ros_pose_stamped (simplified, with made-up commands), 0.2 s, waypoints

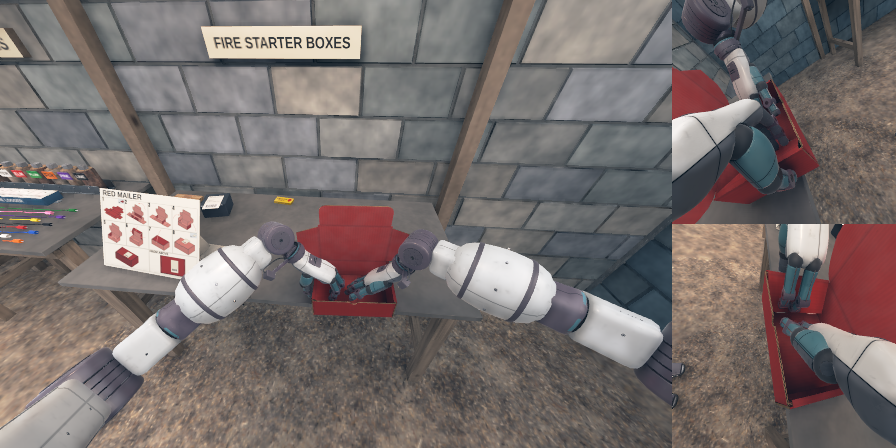R 605 -99 812, -25 -20 -95, 48 83 -30, 35, tips 73 128 92, 37 177 120, 6 190 126. L 620 96 833, 1 0 -100, -6 100 0, 46, tips 21 -24 153, 30 -90 154, 6 -92 154. Base. Camera 198 9 1457, 78 7 -62, 10 -100 0
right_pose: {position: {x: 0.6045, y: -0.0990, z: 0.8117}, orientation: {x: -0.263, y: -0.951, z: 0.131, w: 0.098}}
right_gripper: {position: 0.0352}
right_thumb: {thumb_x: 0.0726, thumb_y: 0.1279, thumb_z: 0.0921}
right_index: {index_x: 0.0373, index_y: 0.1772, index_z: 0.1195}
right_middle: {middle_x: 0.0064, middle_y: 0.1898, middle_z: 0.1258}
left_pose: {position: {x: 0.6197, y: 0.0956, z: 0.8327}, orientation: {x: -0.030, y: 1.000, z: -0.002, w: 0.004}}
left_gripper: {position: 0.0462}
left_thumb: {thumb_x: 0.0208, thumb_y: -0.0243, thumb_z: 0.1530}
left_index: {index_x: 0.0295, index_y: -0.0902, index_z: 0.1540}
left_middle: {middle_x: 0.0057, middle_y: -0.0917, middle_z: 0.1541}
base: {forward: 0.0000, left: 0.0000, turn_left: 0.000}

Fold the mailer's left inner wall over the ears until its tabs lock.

right_pose: {position: {x: 0.5988, y: -0.1055, z: 0.7968}, orientation: {x: -0.259, y: -0.940, z: 0.185, w: 0.123}}
right_gripper: {position: 0.0203}
right_thumb: {thumb_x: 0.0718, thumb_y: 0.1276, thumb_z: 0.0927}
right_index: {index_x: 0.0374, index_y: 0.1771, index_z: 0.1196}
right_middle: {middle_x: 0.0058, middle_y: 0.1683, middle_z: 0.1453}
left_pose: {position: {x: 0.6198, y: 0.0972, z: 0.8176}, orientation: {x: -0.026, y: 1.000, z: 0.001, w: -0.002}}
left_gripper: {position: 0.0260}
left_thumb: {thumb_x: 0.0228, thumb_y: -0.0398, thumb_z: 0.1506}
left_index: {index_x: 0.0295, index_y: -0.0829, index_z: 0.1531}
left_middle: {middle_x: 0.0057, middle_y: -0.0871, middle_z: 0.1533}
base: {forward: -0.0002, left: -0.0003, turn_left: 0.000}
